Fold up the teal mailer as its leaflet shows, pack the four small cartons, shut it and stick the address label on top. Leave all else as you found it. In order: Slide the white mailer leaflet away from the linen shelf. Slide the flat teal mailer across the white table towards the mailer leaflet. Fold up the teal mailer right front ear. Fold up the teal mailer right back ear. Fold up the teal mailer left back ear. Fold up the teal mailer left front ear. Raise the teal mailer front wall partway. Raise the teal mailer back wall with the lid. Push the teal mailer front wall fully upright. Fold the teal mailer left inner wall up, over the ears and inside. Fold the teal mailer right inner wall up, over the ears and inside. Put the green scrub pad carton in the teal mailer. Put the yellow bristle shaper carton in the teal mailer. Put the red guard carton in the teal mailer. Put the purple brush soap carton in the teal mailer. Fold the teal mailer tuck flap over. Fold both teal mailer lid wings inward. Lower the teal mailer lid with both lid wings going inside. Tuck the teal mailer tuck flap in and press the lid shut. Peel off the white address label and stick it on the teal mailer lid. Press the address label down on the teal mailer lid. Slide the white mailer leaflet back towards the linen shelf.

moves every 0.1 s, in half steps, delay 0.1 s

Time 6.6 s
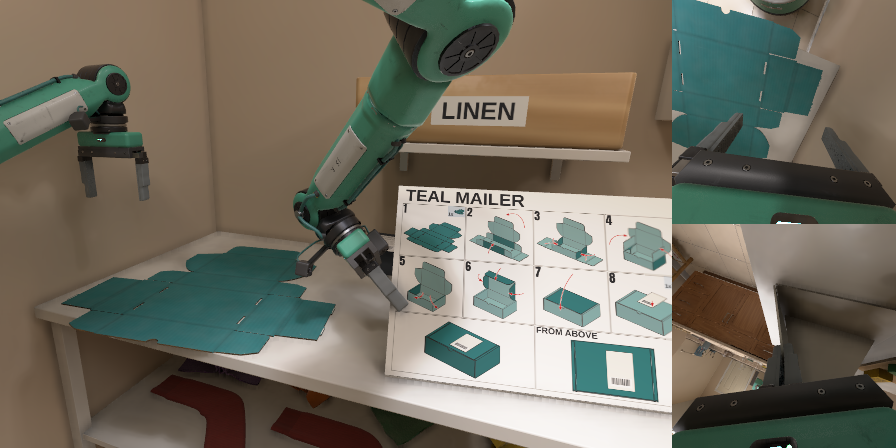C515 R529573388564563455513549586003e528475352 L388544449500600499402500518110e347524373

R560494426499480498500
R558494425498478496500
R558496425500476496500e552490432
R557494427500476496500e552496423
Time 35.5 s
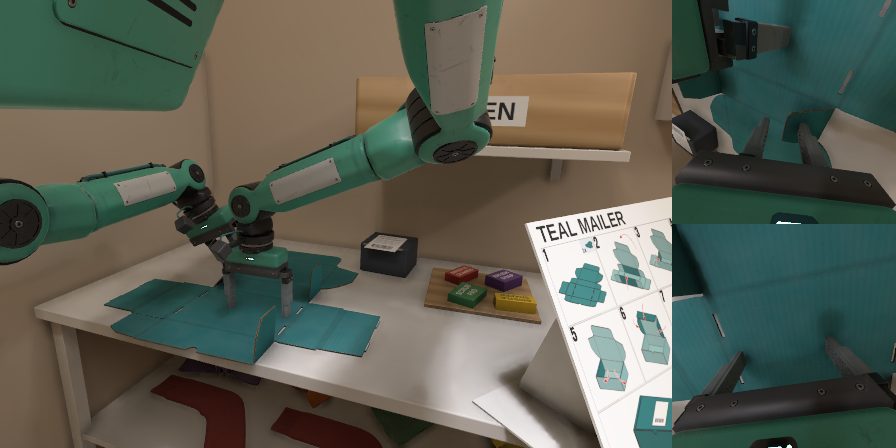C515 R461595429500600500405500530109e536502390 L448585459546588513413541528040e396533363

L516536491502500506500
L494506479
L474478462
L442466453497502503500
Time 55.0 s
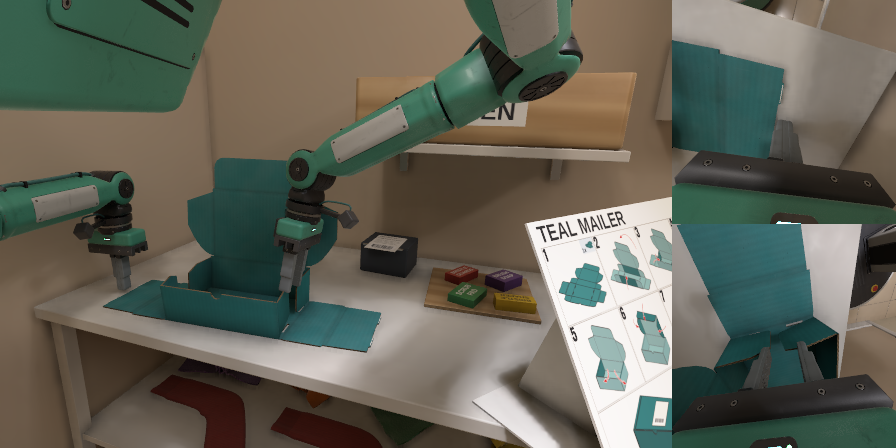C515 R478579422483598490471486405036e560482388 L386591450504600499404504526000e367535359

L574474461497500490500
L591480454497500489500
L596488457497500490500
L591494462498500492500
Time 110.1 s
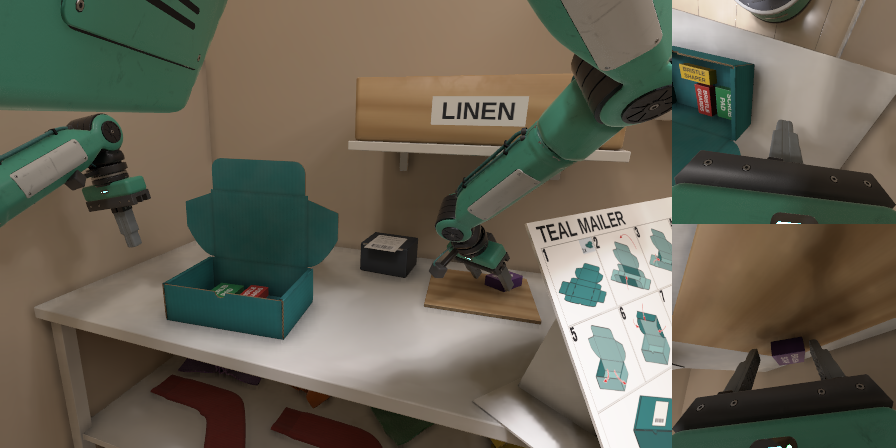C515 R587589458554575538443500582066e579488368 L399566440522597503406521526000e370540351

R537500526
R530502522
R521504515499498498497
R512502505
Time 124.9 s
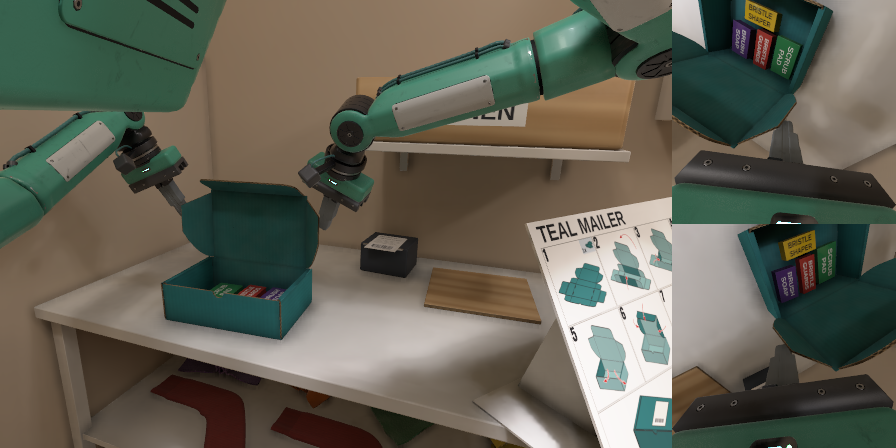C515 R489553432475588540415460533000e582475370 L424552451542588522409540514000e386540354

R434498503 L558500470
R452498508 L545500482
R492494502 L506496498
R533494490 L466496510
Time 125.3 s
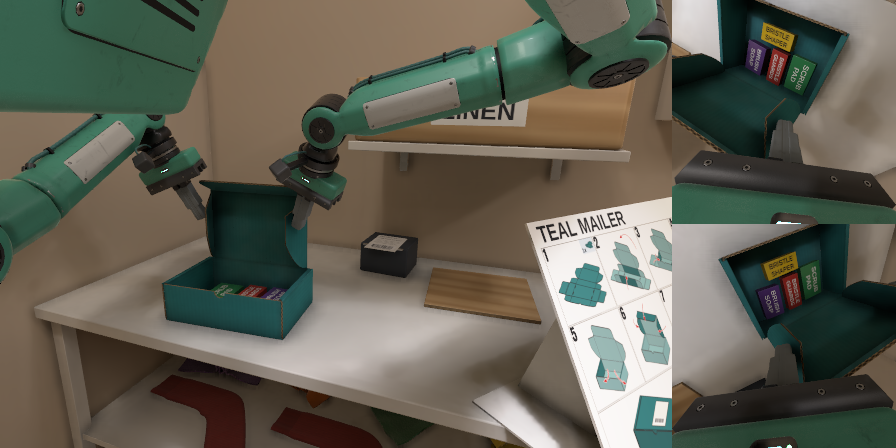C515 R480553433473589538415460534000e577477376 L432552447542589519409540514000e390540353

R562494485503500495500 L437496521505498503500
R569496488505502488500 L433496526510498505500
R554498500502504485500e517482487 L448498530508496512500
R534502515495506483500e494482514 L474500531503494518500
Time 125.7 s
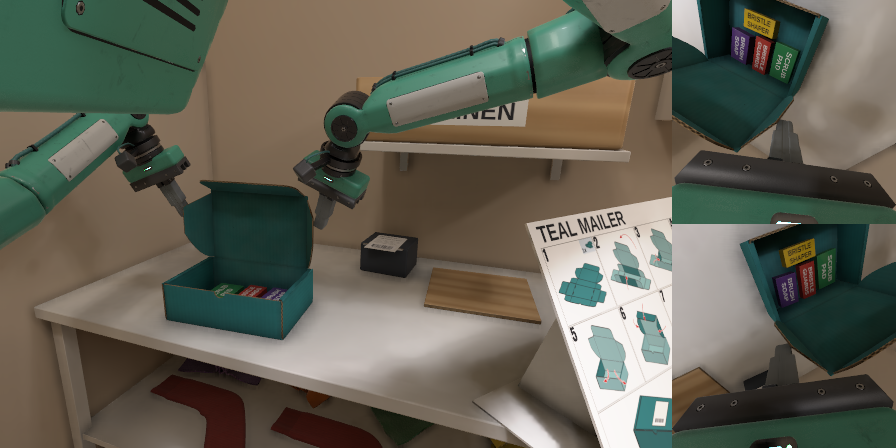C515 R493552431479589540413465534000e584474369 L420552453538590524407535515000e383539355

R508504533481508487500 L505502532492490521500
R491508538471512492500 L525506528481488520500
R487502527478508496500 L524502516485492513500
hold
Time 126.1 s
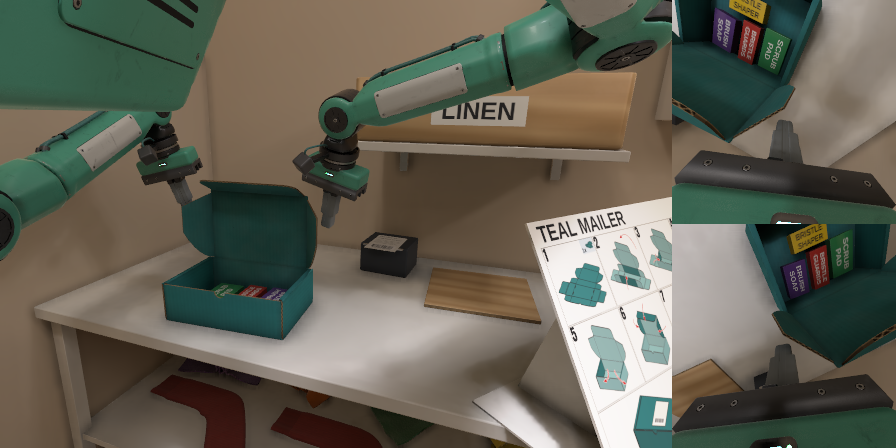C515 R494554439488596527413477544000e577472377 L423553459524596517403523506000e387533364

L498496494
L498494494500500500500
R498498499
L498500501
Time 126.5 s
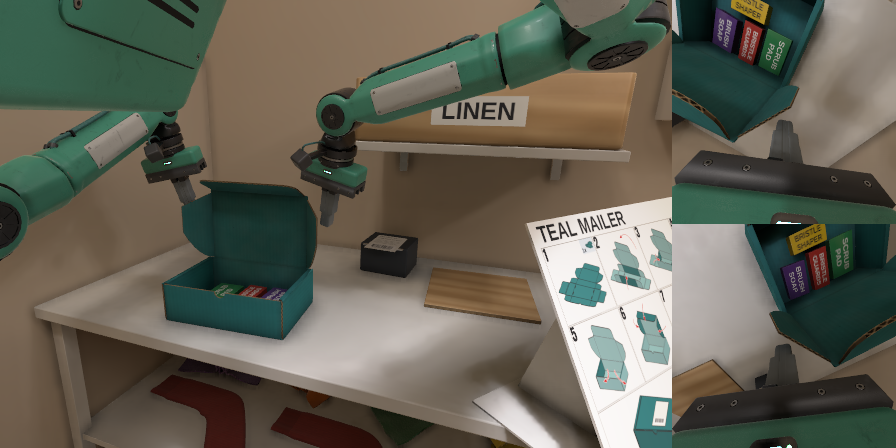C515 R494553438488596527413477544000e577472377 L423552458523596517403523506000e387533365

hold
hold
R477496501500502500500 L512498492
R458498506 L526498490
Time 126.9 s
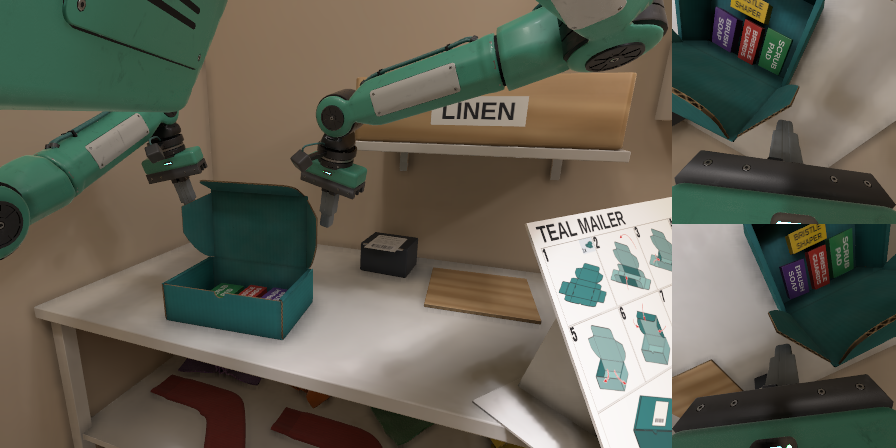C515 R492553439488596527413477544000e576473378 L424553458523596517403523505000e388533364

R453498510500502500500 L533500490500502500500
R461498510 L531500493
R475498506 L529498491
R487498498 L524498491
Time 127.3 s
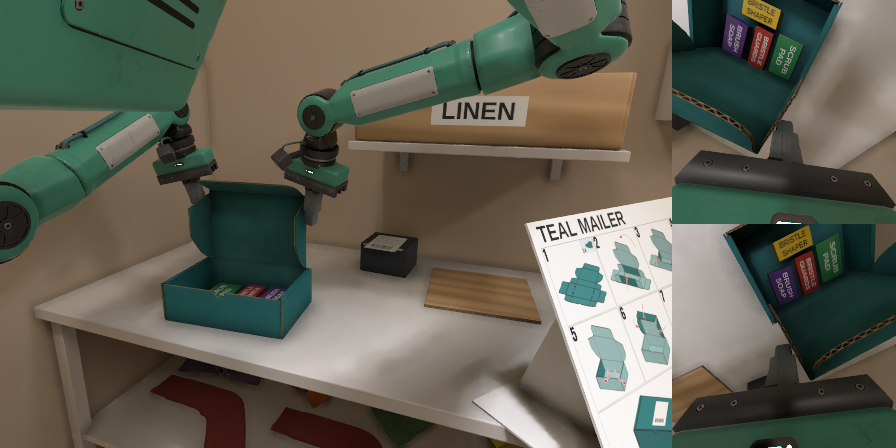C515 R485553441489596526414477545000e570474383 L430553457523596517403522506000e391533364

R492498481498496501500 L518498490
R486500467496490499500e499496502 L512498490
R479504450492486500500e495494506 L504498480498506499500
R473510437489482499500 L498498465496510501500
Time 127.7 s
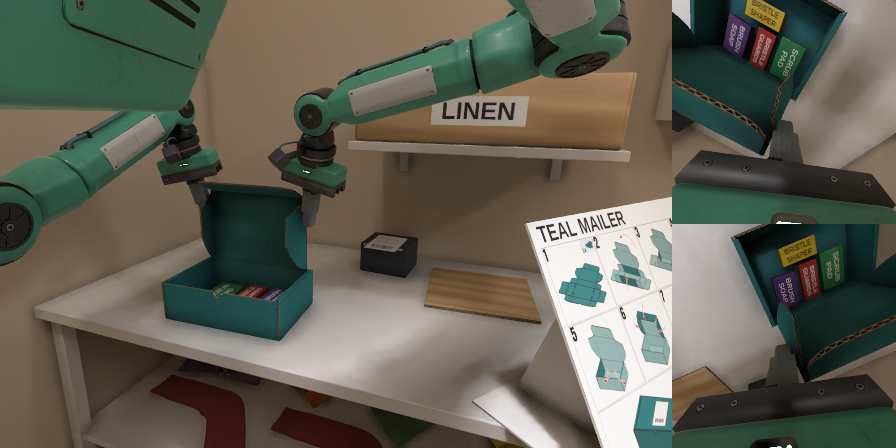C515 R484554435489597523411480542000e570473383 L431553455522596516402521507000e391533363

R472518433487480500500 L493502448493514504500
R473530431485478500500 L487508437491518505500
R475540437487480500500 L486518433489520505500
R478544442489484499500 L485524436490520507500
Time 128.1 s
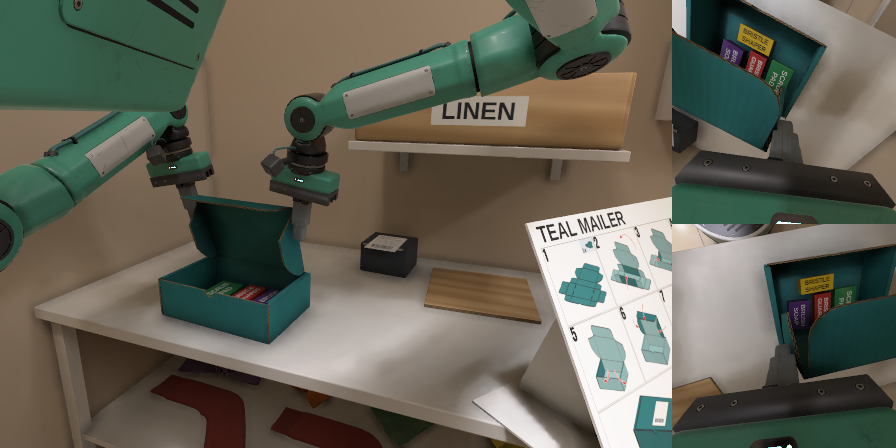C515 R481558422489598513406485531000e570476383 L428555444519598509403517517000e387537358

R481550449494490500500 L486532439490518507500
R482556453496494501500 L489540441492516507500
R485552463e486526502 L490546447495510504500
R489544472 L490552453496506501500
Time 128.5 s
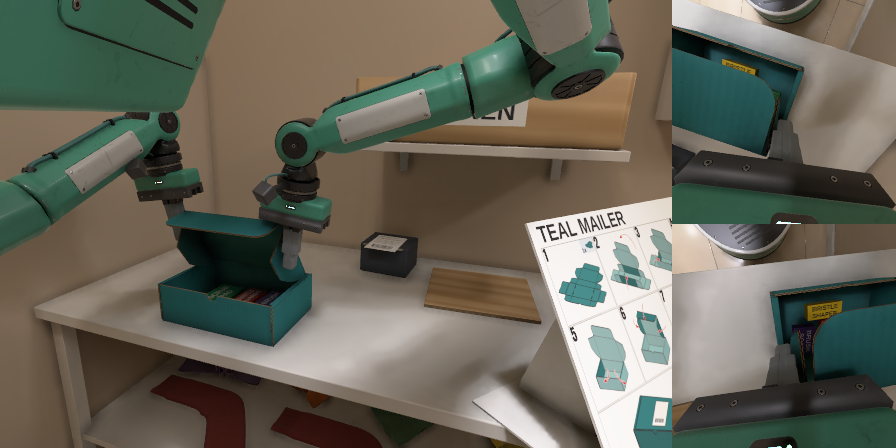C515 R478569413488599510405486527000e568482382 L425563433515599503404514526000e383541350

R495528485 L491550463
L493544475
R504504501 L486528489
R508504498 L481506499500502500500
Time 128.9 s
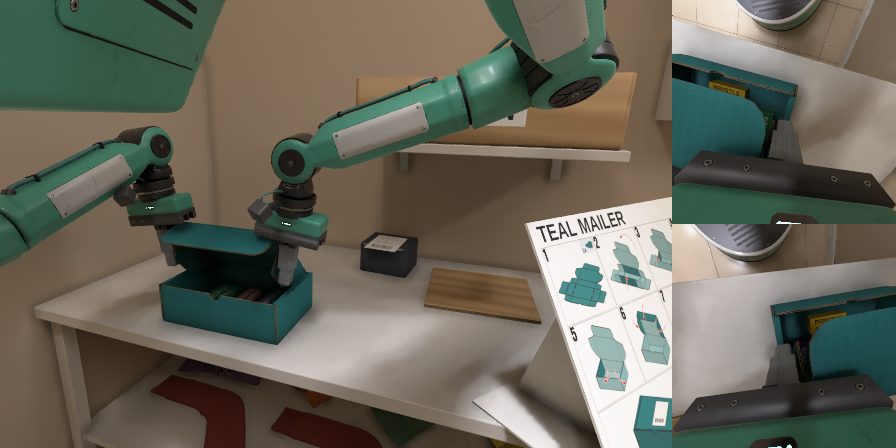C515 R477572412488599510405486527000e567483382 L423572428515599501405514527000e380544344

R505514496 L472476504502512501500
R501524498 L466450506506524500500
R499532498 L475428501511540501500
R499530498 L492420494511552503500e472482531
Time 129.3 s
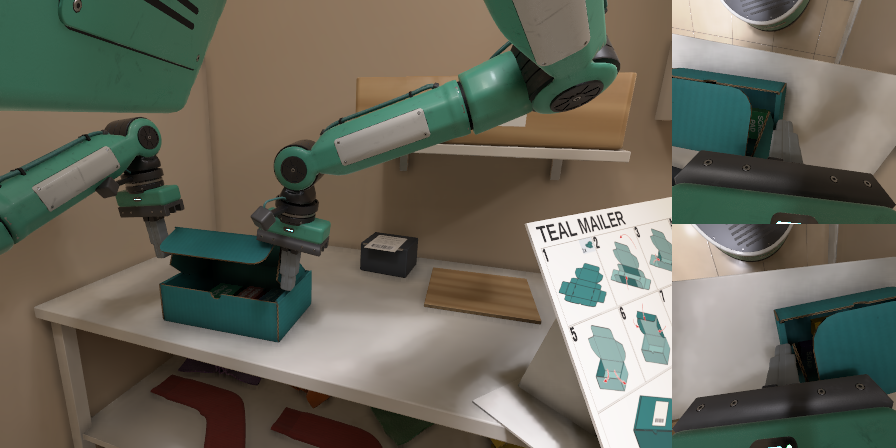C515 R478576411488599510405486527000e567485381 L417563428515599503411512543000e374543347

R501520498 L508422491512558505500e471478536
L518434490512558507500e447468547
L525452493512558507500e424456558
L528468496513558509500e419444564
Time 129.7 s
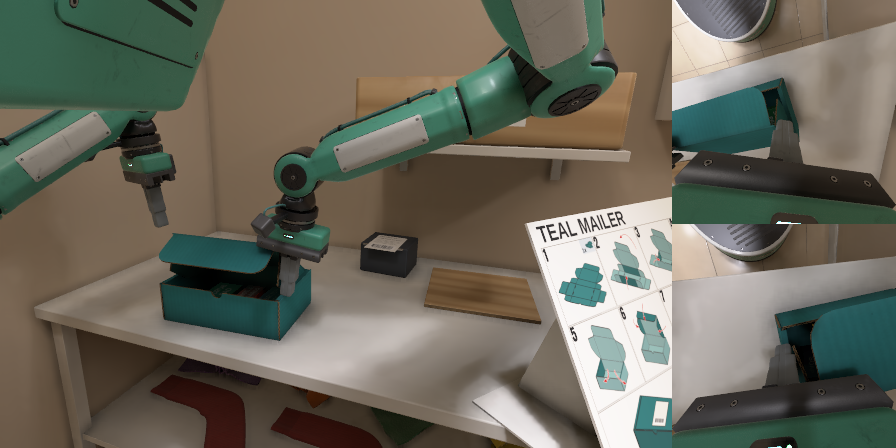C515 R478577411487599510405485527000e567486381 L421549427513599507436502577000e363536356

L534478500513560509500e429434569
L538484501511560509500e444428571
L541492498509558510500e475444556
L544496495512558511540
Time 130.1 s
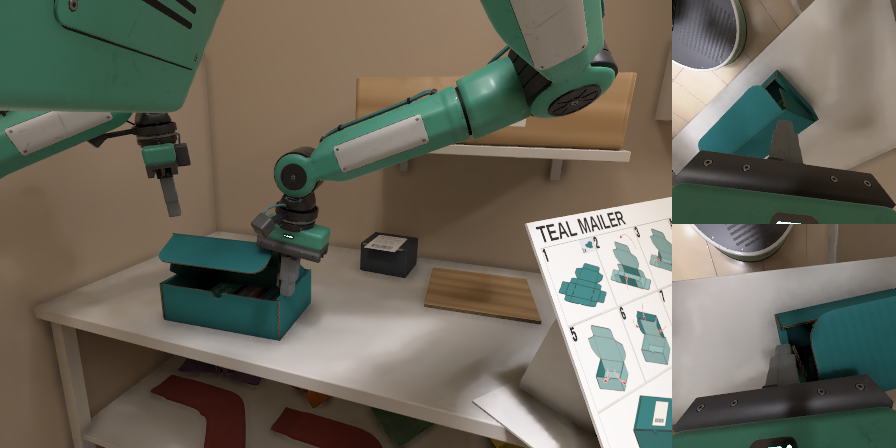C515 R478578411487599510405485527000e567486381 L428546427509599511475491597000e352523369

L548502488512558511540
L549506481510558512540
L548512477508550512540
L539516478507538510536
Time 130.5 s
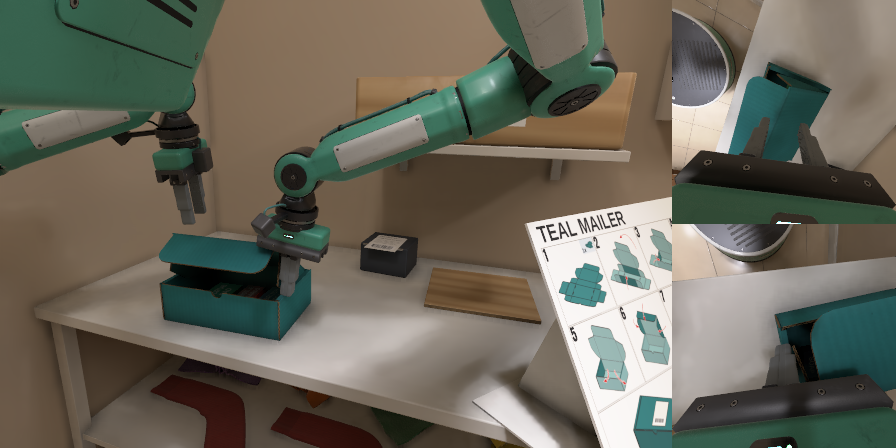C515 R478578411487599509405485527000e567486381 L438548423505599516517484597060e355519375

L523512485504522505500
hold
L499498498
L499498498
hold
